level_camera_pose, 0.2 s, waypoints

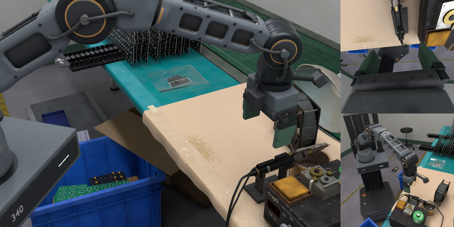R 175 506 757, -4 100 8, 44 8 -90, 94. Camera 685, -2 53 85, 100 4 0
R544627439496600508544508410094

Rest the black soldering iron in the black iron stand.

done
